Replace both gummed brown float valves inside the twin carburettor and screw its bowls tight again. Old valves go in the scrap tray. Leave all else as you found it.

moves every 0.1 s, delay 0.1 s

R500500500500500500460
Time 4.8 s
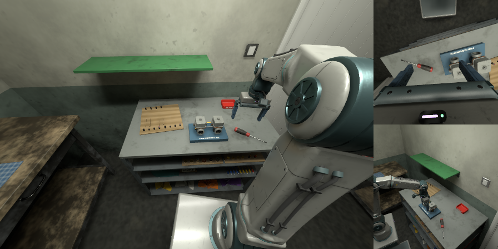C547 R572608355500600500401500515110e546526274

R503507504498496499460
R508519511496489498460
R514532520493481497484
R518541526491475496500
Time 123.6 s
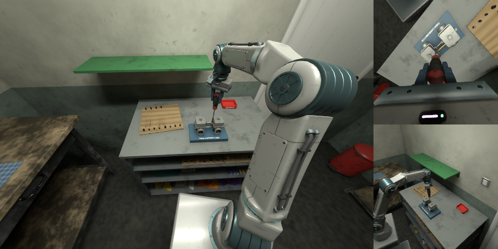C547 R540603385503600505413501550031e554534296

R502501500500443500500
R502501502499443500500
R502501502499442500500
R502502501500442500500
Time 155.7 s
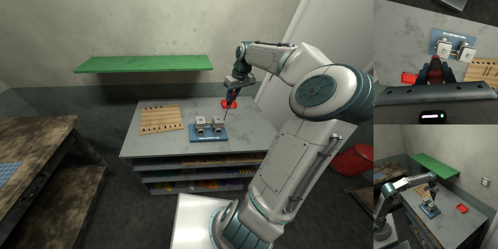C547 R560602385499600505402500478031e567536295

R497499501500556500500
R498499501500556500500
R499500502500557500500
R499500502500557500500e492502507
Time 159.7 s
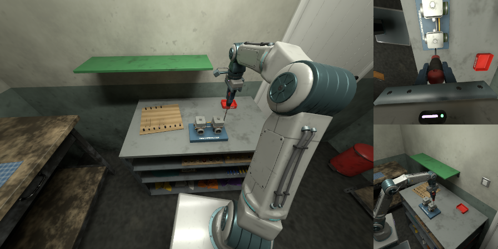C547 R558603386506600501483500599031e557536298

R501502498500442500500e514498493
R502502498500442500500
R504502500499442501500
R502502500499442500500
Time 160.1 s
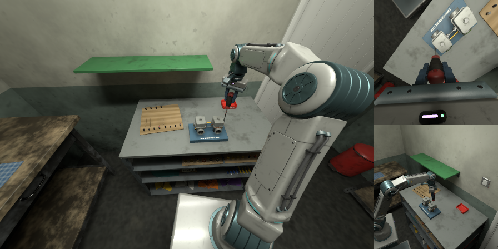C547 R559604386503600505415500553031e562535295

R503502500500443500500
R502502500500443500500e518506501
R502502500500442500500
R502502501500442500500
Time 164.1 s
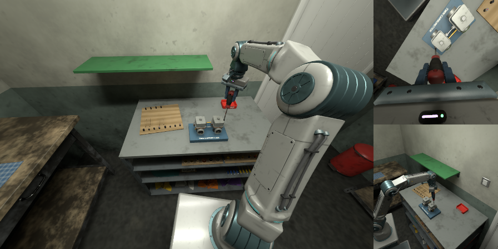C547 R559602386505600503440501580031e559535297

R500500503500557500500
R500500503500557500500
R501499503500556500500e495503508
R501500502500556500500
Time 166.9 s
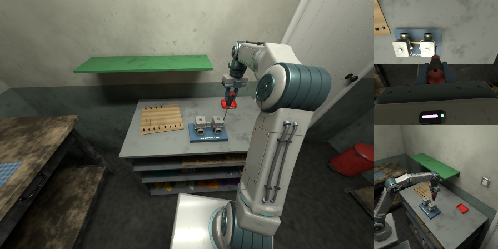C547 R560603388500600494599500513031e553538304

R499501499500443500500
R499501499500442500500
R499501498500442500500
R499501498500442500500
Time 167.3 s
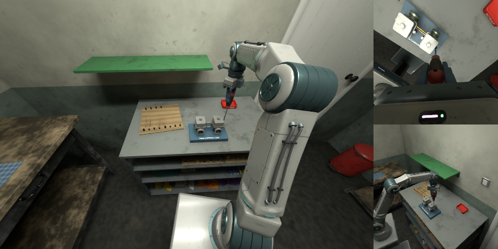C547 R559603387504600496564501577031e554537302

R500501498500442500500e510497492
R500502498500442500500
R501502498500442500500
R501502498500442500500
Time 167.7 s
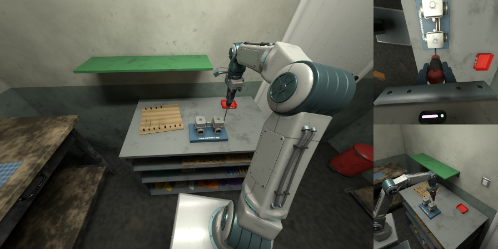C547 R559603386506600500484500599031e557536298

R502502499500442500500
R502502499500442500500e515501495
R502502499500442500500
R502502499500442500500
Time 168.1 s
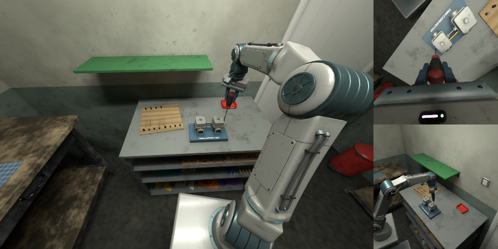C547 R559603386503600505410500543031e563535295

R502502501499442500500
R502502502499443500500
R503502502499443501500e521509504
R503502501500442501500
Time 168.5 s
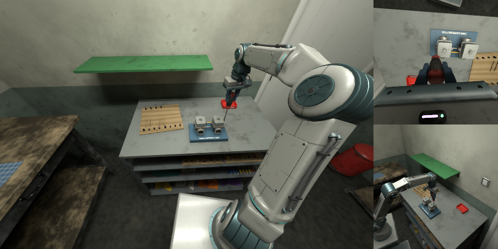C547 R560603386498600504408500461031e570538296

R503502501500442501500
R501502501500442500500
R501502501500442500500e520515511
R500502503499442500500
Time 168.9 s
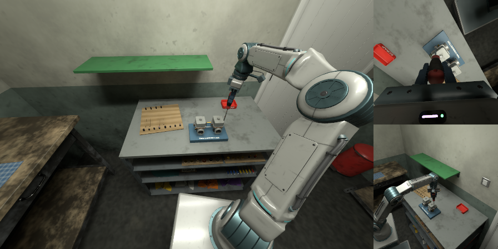C547 R561603386495600502469500405031e578543298

R501502502499443501500
R501502502499443501500
R499502500500442500500e515517513
R499502502499442500500
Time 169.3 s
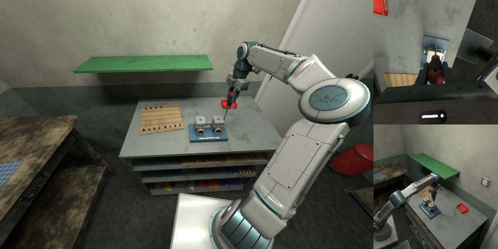C547 R561603387495600498541500409031e583547302

R499502501499442500500
R500502501499443501500
R498502499500443500500
R498502500499447500500e509514509
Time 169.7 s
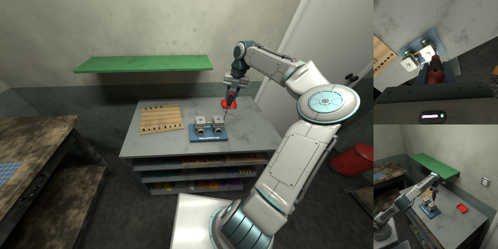C547 R560603388499600494598500481031e588555308

R500498500499470500500
R501494500499499500500
R502494498500528500500
R501496499500547500500
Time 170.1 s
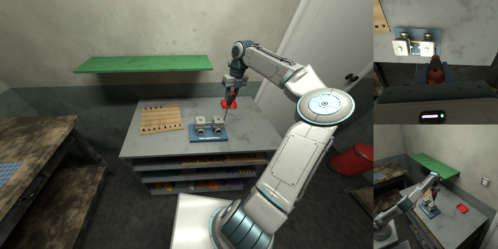C547 R559603388501600494599500514031e588557309

R502499500500555500500
R502499499500557500500e493488491
R501499499500557499500
R501500499500556499500
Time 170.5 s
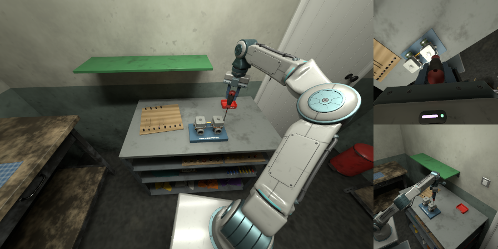C547 R560602387496600495582500443031e585552306

R501500498500556500500
R501499498500557500500
R501499498500557500500e487486488
R500500498500557500500
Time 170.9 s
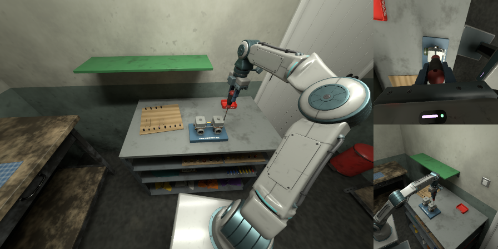C547 R561602387494600499502499400031e579544300

R500499497500557500500
R499499497500556500500
R496499499500556499500
R497500499500557500500e484492496
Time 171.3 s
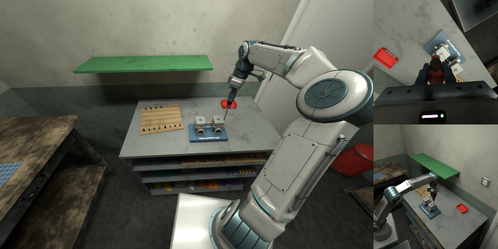C547 R561602386495600503435500424031e573539296

R498499499500557500500
R498500499500557500500
R497499500500556500500
R497499501500556500500
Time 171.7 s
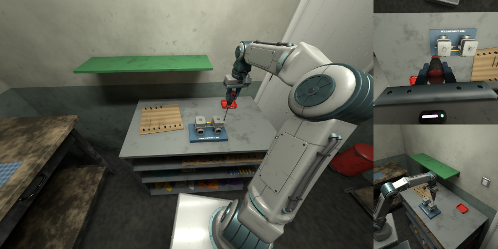C547 R559602386501600505400500509031e564535295

R499499502500557500500
R498500502500557500500
R498500502500557500500e493502507
R500499502500557500500
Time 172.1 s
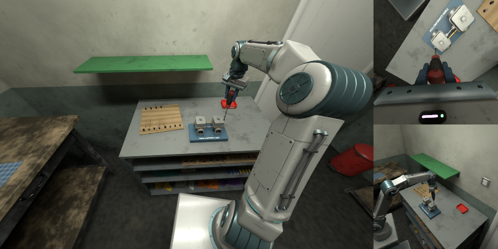C547 R558601386505600503439501580031e559535297

R501500502500557500500
R499500502500557500500
R500500503500557500500
R502500502500556500500
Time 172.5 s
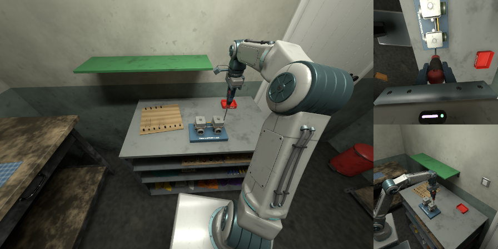C547 R558601387505600499509501600031e556536300

R502500502500556500500
R501499501500557500500
R501499502500557499500e497502505
R501500501500553499500
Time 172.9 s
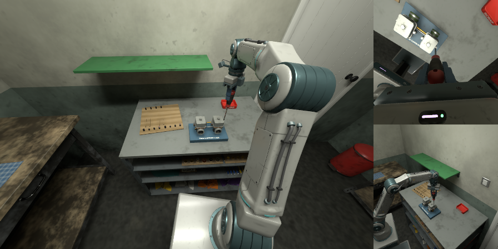C547 R559601388503600495586501552031e553538303

R501502500500533500500
R500503500500512500500
R501504500500502500500
R501504500
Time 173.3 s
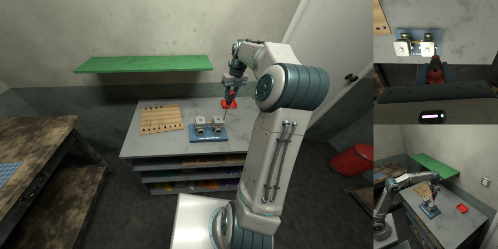C547 R559602388501600494599500514031e552538304

R500502498
R500501497500500500500
R501501496
R501501496
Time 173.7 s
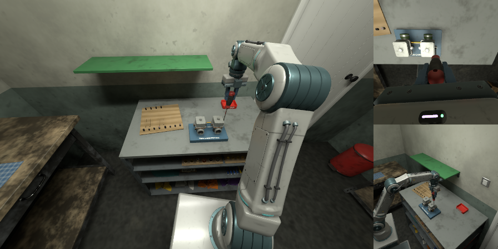C547 R559603388501600495599500514031e552538303

R501501496
R501501496
R501501495
hold
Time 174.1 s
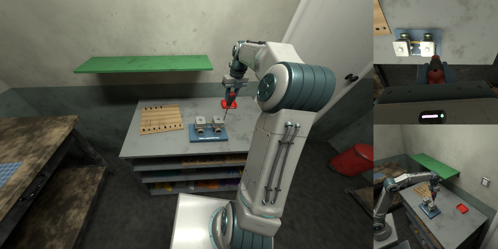C547 R560603387500600496599500514031e552537301

R500502500
R499503504
R499504504
R500503502
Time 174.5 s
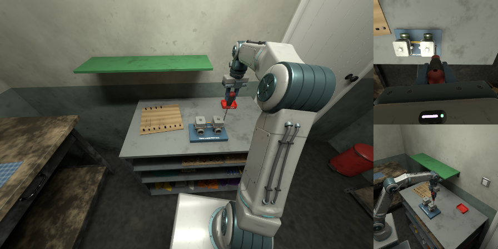C547 R559603388501600494599500514031e552538303

hold
hold
R500501500500477500500
R499501499500453500500
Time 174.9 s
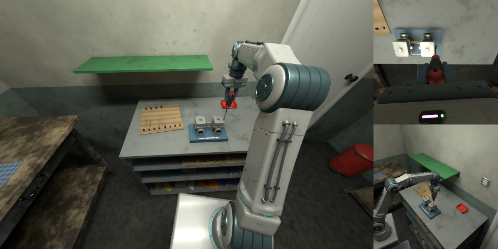C547 R559603388501600494599500517031e552538304

R499501499500443500500
R499501499500442500500
R499501498500441500500e509498493
R500501498500441500500
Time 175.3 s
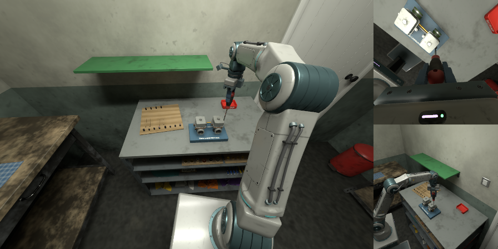C547 R559603387505600496555501584031e554537302

R500501498500442500500
R500501498500442500500
R501501499500442500500
R501502498500442500500e512499493
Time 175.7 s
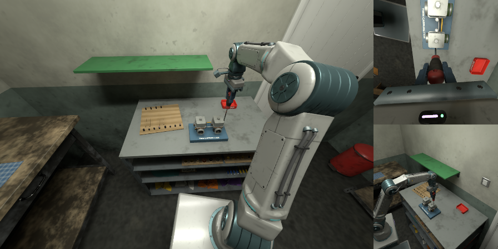C547 R559603386506600501473500596031e557536298

R501502499500442500500
R501502499500442500500
R502502499500442500500
R503502500500442501500
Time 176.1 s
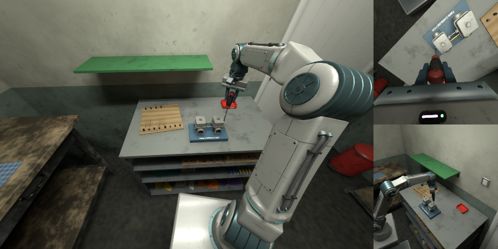C547 R559603386503600505410501543031e562535295

R503502502499442501500e519505501
R502502502499442500500
R501502500500443500500
R501502501500443500500e521511504
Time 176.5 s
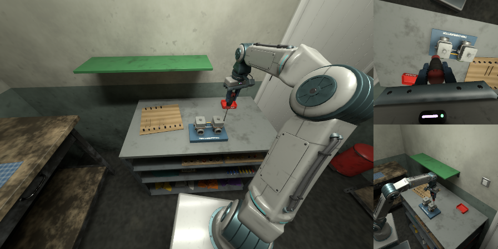C547 R560603386498600505413500451031e570538295

R501502500500442500500
R502502502499442501500
R502502502499442501500
R502502502499442501500
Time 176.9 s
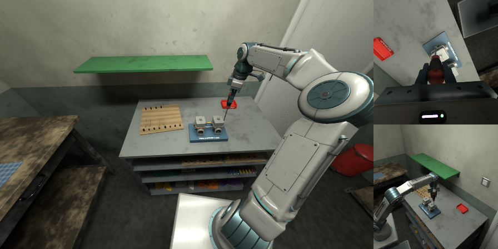C547 R561603386495600502468500405031e576541298

R501502502499442501500e518517513
R499502500500442500500
R499502500500442500500
R499502501499443500500e513519514
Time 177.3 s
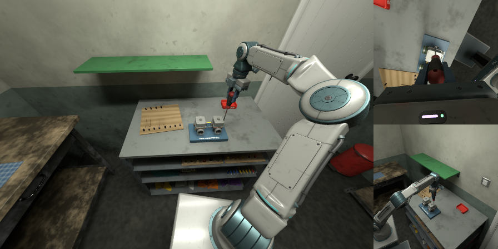C547 R560603387496600497560500420031e584549303

R499502502498443500500
R499502500499442500500
R498502500499442500500
R498502500499447500500
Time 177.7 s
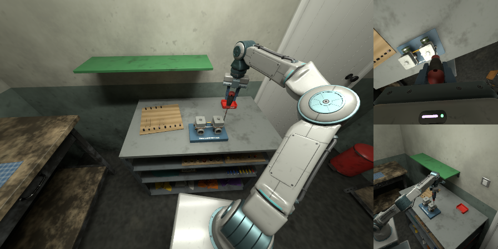C547 R560603388499600495598500481031e587554307

R500498500
R502494500499499501500
R502494498500527500500e497496498
R500497499500547499500e495492494
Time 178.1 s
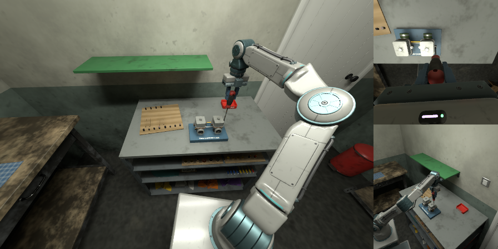C547 R560601388500600494600500500031e588556309

R502499499500555500500
R502498499500556500500
R503499499500557500500
R500499499500557499500
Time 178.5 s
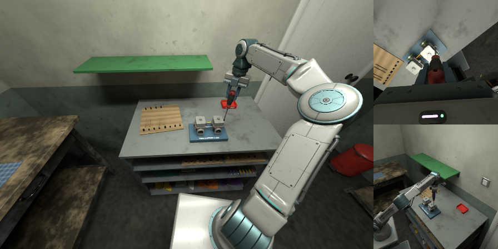C547 R560601387496600495575500434031e585552306

R502500498500556500500
R501500498500556500500e490486487
R501499497500557500500
R498499497500557499500
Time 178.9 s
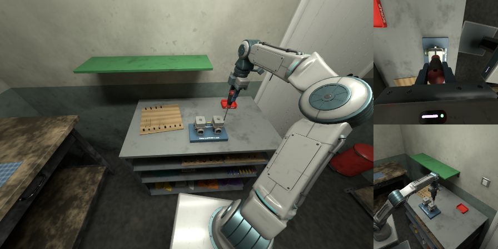C547 R561602387494600499502500400031e580545301

R497499498500557499500
R499500498500557500500
R499500499500556500500e485491493
R499499498500556500500
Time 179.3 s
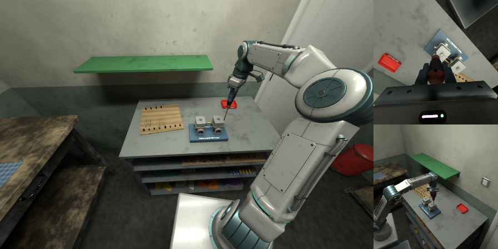C547 R560601386497600504420500440031e571538295

R498499499500557500500
R498499499500557500500
R498500500500556500500
R498500501500557500500
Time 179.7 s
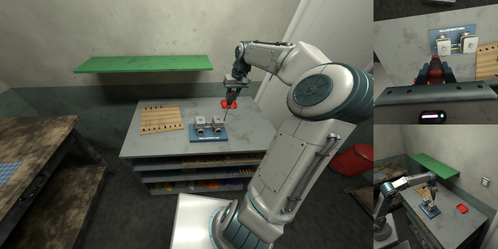C547 R559601385501600505402500519031e564535294

R498500501500557500500e490499504
R498499501500557500500
R499499501500557500500
R499499502500557500500
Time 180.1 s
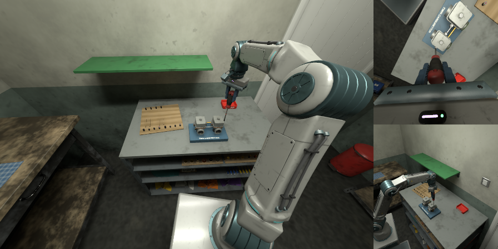C547 R559601386505600503440501580031e560535296

R500500502500556500500
R500500502500556500500
R501500502500557500500
R501500502500557500500e496504507
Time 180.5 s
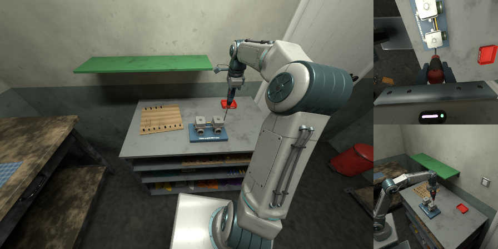C547 R559601387505600498529501596031e555536300

R502500502500557500500
R502499501500557500500
R500499501500557499500
R500500500500553499500
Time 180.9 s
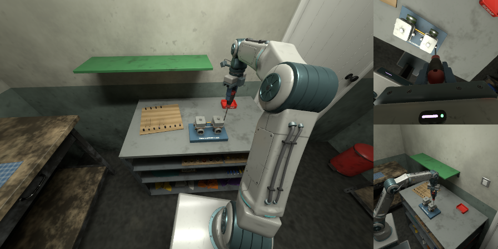C547 R559601387502600495586501551031e554537302

R502502499500533500500
R501503500500512500500
R500504500
R499504500
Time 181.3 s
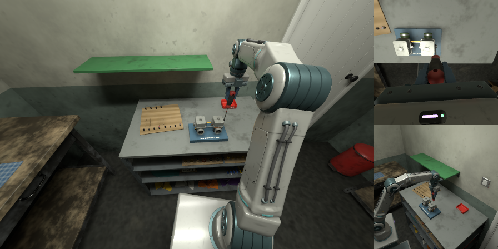C547 R559602387501600494599500513031e552538303

R500502501500500500500
R500501503
R500501504
R499501504
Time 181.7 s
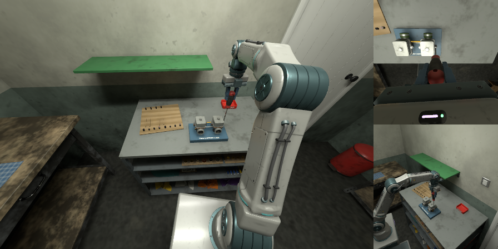C547 R559602388501600493599500513031e552538304

R499501504
R499501505
R500501505
hold
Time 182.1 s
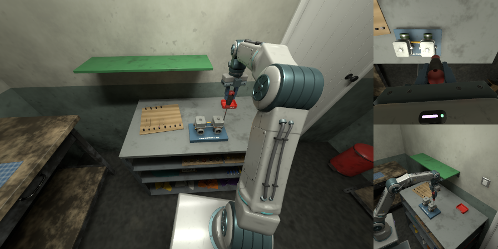C547 R559603389501600492599500513031e552539306

R500502500
R501503496
R501502495
hold
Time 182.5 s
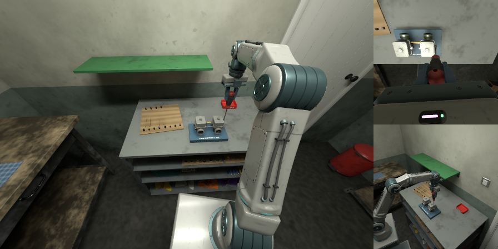C547 R560603388501600494599500513031e552538305

hold
hold
R499501501499476500500e506501500
R499501501499453500500
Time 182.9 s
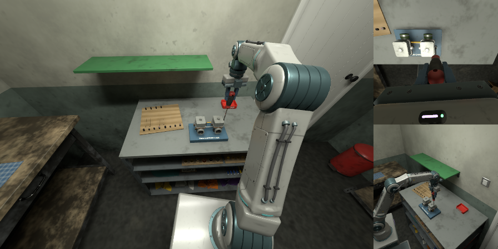C547 R559603388501600495599500517031e552538303

R499501498500443500500
R499501497501443500500
R499501498500442500500
R500501499499442500500
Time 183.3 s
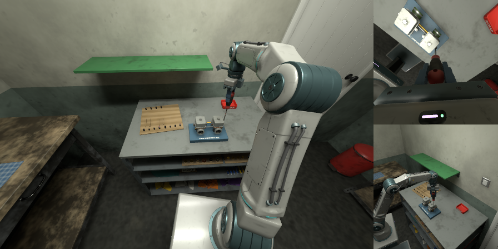C547 R559603387505600497555500584031e554537302

R500501499499443500500e510498493
R500501498500443500500
R501501498500442500500
R501501498500442500500
